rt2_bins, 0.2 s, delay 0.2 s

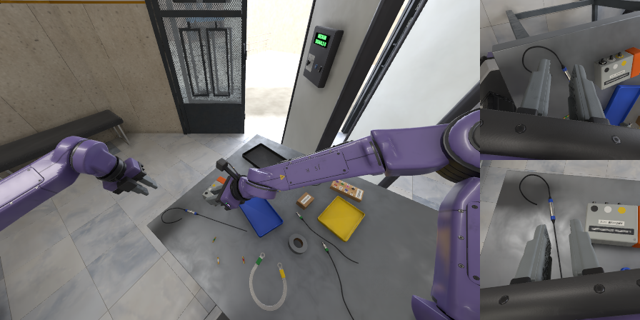R 429 90 136, 25 69 -68, 94 -33 1, 24. L 456 309 148, 25 -25 -94, 52 -78 35, 24. Base. Head 0 44. Camera 132 1 592, 72 0 -69, 0 -100 0

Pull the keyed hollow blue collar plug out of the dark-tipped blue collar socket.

0 127 128 128 128 128 128 189 128 103 113 130 159 165 189 128 128 128 128 128
